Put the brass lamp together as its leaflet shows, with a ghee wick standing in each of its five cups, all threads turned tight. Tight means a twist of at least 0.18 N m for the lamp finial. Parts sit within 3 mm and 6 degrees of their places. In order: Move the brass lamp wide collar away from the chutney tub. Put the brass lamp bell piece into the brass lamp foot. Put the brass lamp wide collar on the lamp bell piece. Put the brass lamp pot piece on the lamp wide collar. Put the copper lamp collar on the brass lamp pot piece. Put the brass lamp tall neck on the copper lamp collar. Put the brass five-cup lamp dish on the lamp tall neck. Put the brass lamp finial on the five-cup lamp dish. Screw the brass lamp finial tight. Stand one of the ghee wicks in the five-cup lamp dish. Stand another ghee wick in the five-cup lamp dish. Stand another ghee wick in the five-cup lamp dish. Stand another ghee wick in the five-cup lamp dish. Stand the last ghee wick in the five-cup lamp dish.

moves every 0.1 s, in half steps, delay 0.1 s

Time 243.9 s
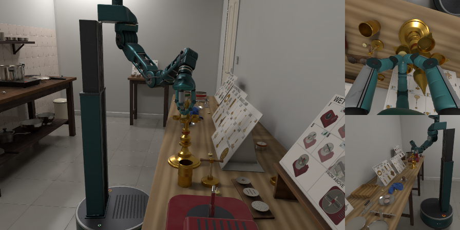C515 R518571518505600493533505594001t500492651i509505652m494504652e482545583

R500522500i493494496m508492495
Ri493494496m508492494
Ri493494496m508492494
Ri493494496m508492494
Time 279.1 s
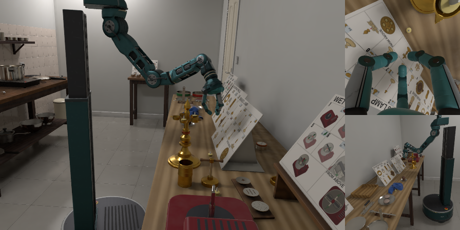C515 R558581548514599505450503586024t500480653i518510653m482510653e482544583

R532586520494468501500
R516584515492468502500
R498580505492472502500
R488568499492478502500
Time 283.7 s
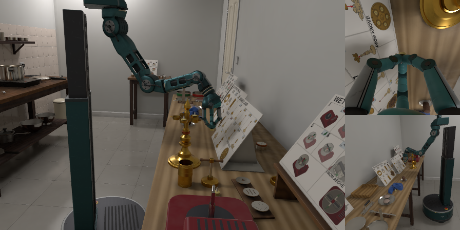C515 R553590554510600498422509562000t500491652i506503652m492505652e474552588

R469400528495500498500m510493494
R456404519495502498500m510492493
R444410509494508496500m510492493
R431422495494514496500m510492493
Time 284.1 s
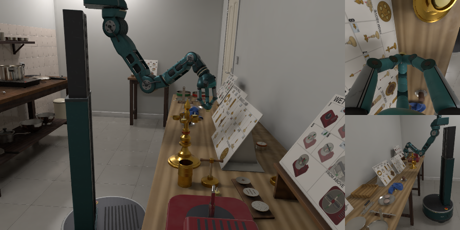C515 R545568559513599494423514562000t500491652i505503652m492505652e473553590

R418436477496520495500m510492494
R412454460498524496500m510492494
R412472445500528500500t499509495m510492494
R415490434504532503500m510492494
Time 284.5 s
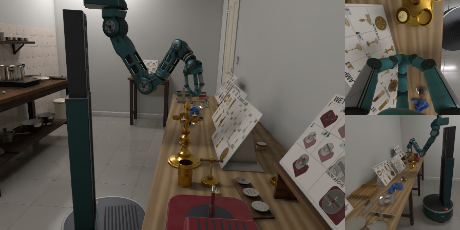C515 R527555554516598489434519573000t500491652i505503652m492505652e469555587

R422504424507534506500t499509495m510492494
R436518422511534508500t499509495m510491493
R454532427513530509500t499509495i493496496m510491493
R474538437513524505500t499509495m510491493
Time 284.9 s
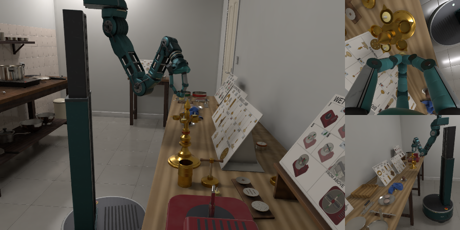C515 R511557538509599492454511588000t500491652i506503652m492505652e464555578

R492534451509514500500t499509495m509491493
R501524471504506500500t499509495m510491493
R502510490500502500500t499509495m509491493
Rt499509495m509491494
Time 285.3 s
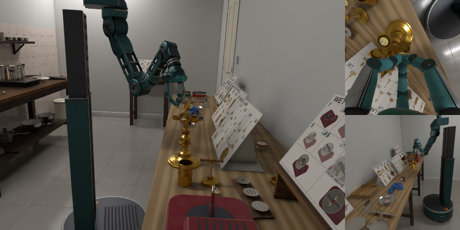C515 R509563529508600498462505592000t500491652i506503652m492505652e463555575

Rt499509495m509491494
Rt499509495m509491494
R500510500t499509495m510491493
R500528500t499509495i493497496m510491493
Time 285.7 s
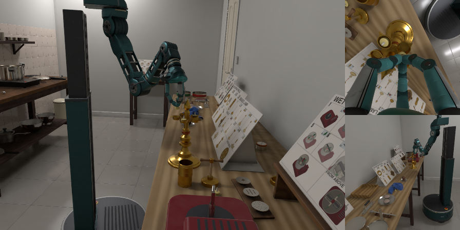C515 R509564529508600497462506592000t500491652i506503652m492505652e462555576

R498540501499500503500t499509495m510491493
R498540501t499509495m510491493
R500532500t499509495i494497496m510491493
R500524500t499509495m510491493
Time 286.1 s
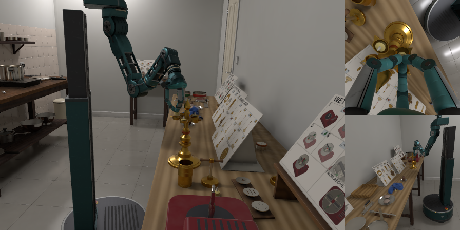C515 R509572529506600497462505592000t500491652i506503652m492505652e459558579

R500516500t499509495m510491493
R500508500t499509495m509491493
Rt499509495m509491493
Rt499509496i494497497m509491494
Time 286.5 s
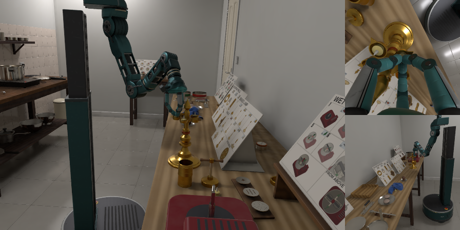C515 R509575529507600497462505592000t500491652i506503651m492504652e458559580

Rt499509496m509491494
Rt500504498i497498499m505495497
Rt500500499i500500499m501500500
Rt500499500i501500500m499500500
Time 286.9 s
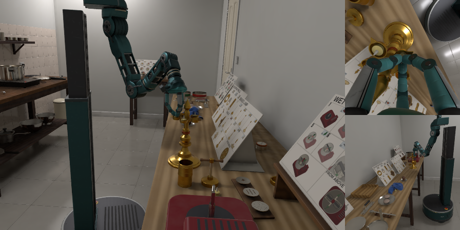C515 R509575529507600497462505592002t500489652i507504652m491505652e458559580

Rt500499500i502501500m499501500
Rt500498500i502501500m498501500
Rt500497500i503501500m498501500
Rt500491499i509505500m492505499
Rt500493500m493504500
Ri507504501
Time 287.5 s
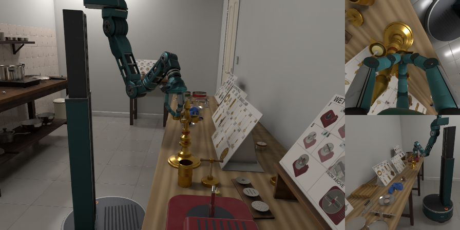C515 R509575529507600497462505592014t500483652i512507652m487508652e458559580

Ri504502501
R498488501t500499500
R500468500
R500454504498502501500
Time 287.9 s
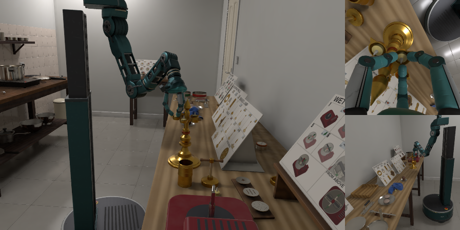C515 R509573529507600497462505592023t500480652i517510652m483510652e459558579

R495448513494504501500
R493458537489510501500
R498478570482518500500
R507498594481522493500
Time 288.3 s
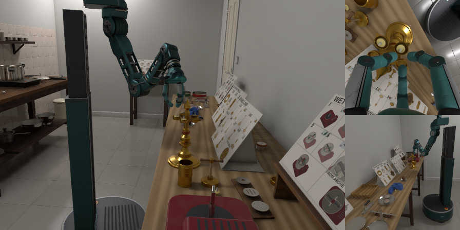C515 R508563534506599490467511594023t500480652i517510652m483510652e462558583

R520514601485524487500
R535526592490524483500
R549536579493524481500
R560546565496524482500
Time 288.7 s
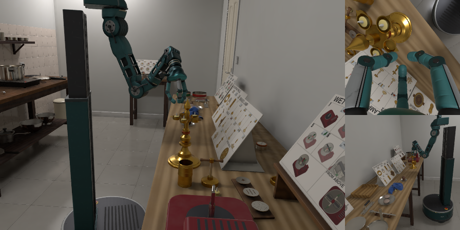C515 R514567555514596477487525596023t500480652i517510652m483510652e458562598

R567554552499524485500
R573562543500524487500
R572566534501524488500
R566566531503522492500
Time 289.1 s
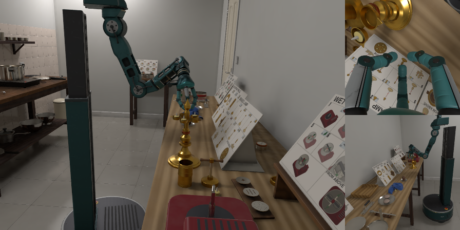C515 R529579566519594472507527596023t500480652i517510652m483510652e462561603

R559564532506522493500
R546552531506518493500
R529536528504512494500
R517520521503506496500
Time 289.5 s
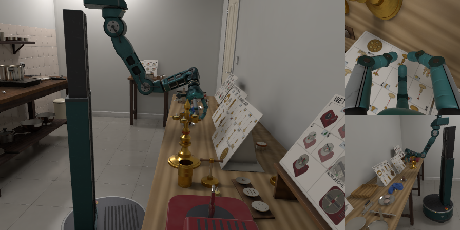C515 R541592572520594472523524594023t500480652i517510652m483510652e469557605

R505508511
hold
hold
hold
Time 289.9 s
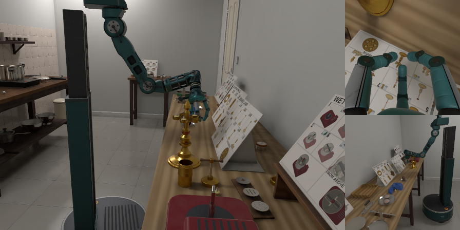C515 R542594575520594472525523594023t500480652i517510652m483510652e470557605

hold
hold
B495500504
B486500510
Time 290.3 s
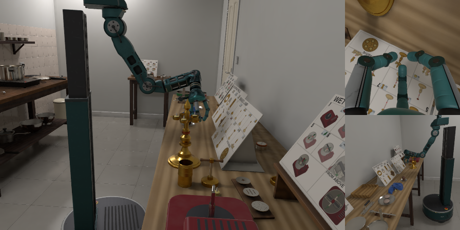C515 R542594575520594472524523594023t500480652i517510652m483510652e469557605

B476500518
B467499525
R493494499 B459499532
B451498536
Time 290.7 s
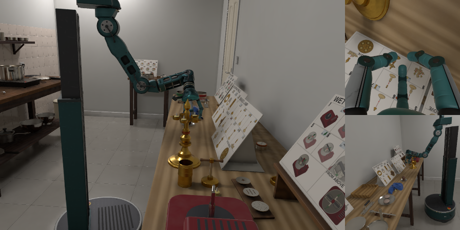C515 R530594581522594474517523596023t500480652i517510652m483510652e456557606

B444498541
R498500501 B439498545
B436497548
B434497551
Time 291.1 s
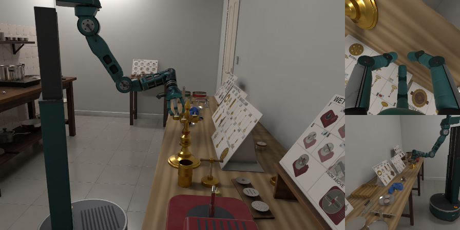C515 R506594591525594477504523597023t500480652i517510652m483510652e429557605

B432497550
B433497550
B435497549
B438497546
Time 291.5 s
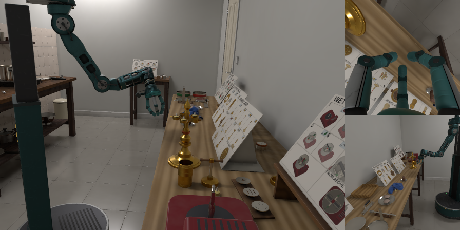C515 R478594597529594481489523597023t500480652i517510652m483510652e400557600

B443497542
B450498537
B457498530
B464499525
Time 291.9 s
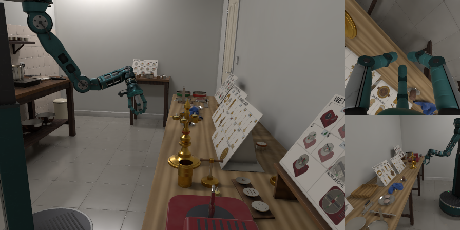C515 R458593599531594485479523595023t500480652i517510652m483510652e383557594

R504502500 B473499519
R504502500 B484499512
B493499505
hold
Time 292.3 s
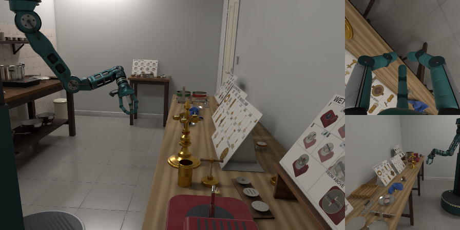C515 R448593598532594486474522594023t500480652i517510652m483510652e371557589

hold
R502500499500502500500
hold
hold
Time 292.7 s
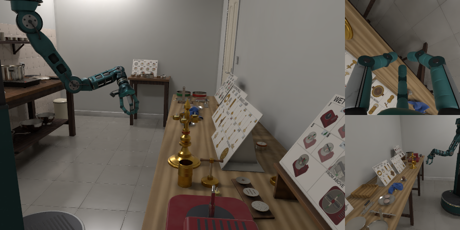C515 R449594598531594486475523594023t500480652i517510652m483510652e371556589

hold
R501502502
hold
hold
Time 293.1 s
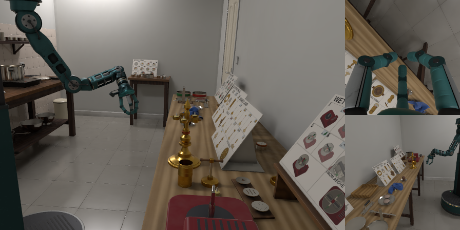C515 R449594598531594486475523594023t500480652i517510652m483510652e371556589

B500500500
B505500505
B514500515
B525501529
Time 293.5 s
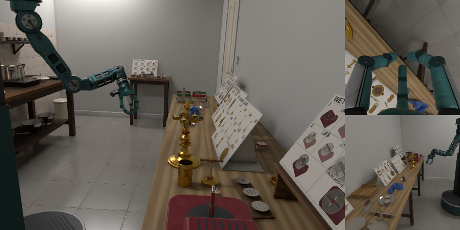C515 R450593601532594487474522594023t500480652i517510652m483510652e373556591

B536502543
R504504509 B545502553
B552503560
R500502504 B558504568
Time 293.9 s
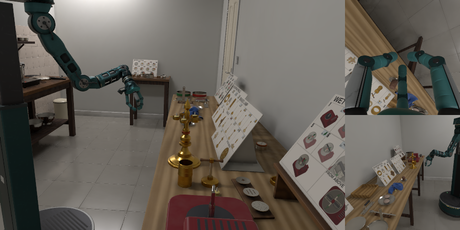C515 R455594633533594491461522589023t500480652i517510652m483510652e379557612

R497500504 B563505572
B566505573
B567506572
B565506570
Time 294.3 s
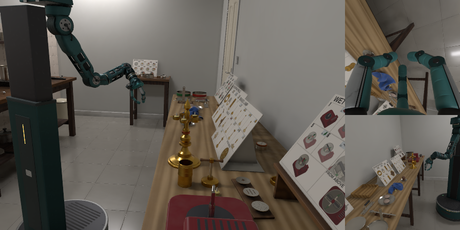C515 R453594682534594498442522579023t500480652i517510652m483510652e384556645

B561505565
B556504558
R497496495 B550504551
B542503542
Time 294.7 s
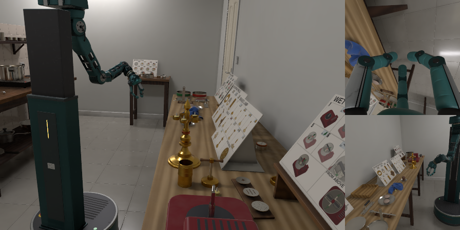C515 R444594720534594504430523568023t500480652i517510652m483510652e383556668

B531502531
B521502520
R501498493 B510502509
R502496490
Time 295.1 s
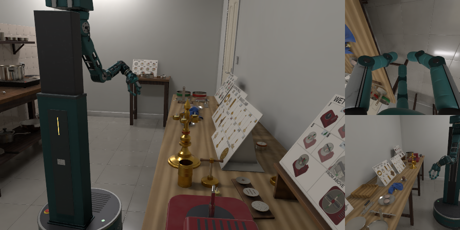C515 R437594740534594507424523561023t500480652i517510652m483510652e380556686

hold
hold
hold
hold
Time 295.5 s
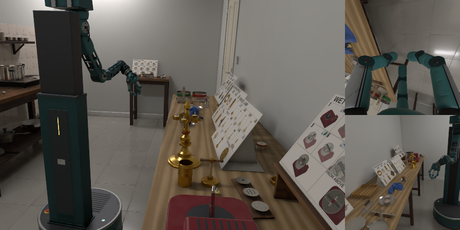C515 R438594738534594507424522561023t500480652i517510652m483510652e380557685

hold
R500500500
hold
hold
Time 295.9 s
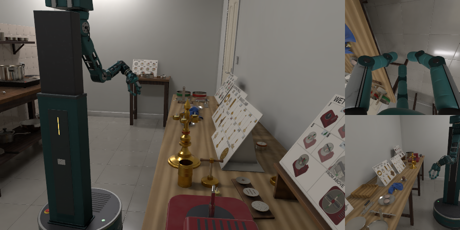C515 R437594739534594507424523561023t500480652i517510652m483510652e380557685

B500500500
B503500496
B511500487
B521499474
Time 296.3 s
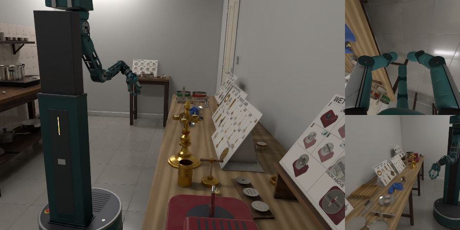C515 R437594739534594507424522561023t500480652i517510652m483510652e380557686

B531499458
R505504506 B540498447
R506504504 B548497437
B555495429
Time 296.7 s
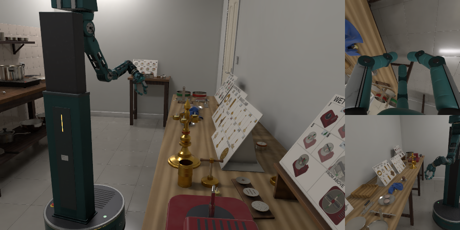C515 R456594745535594503433523571023t500480652i517510652m483510652e392557700

B560494424
B564494422
B567493422
B568493422
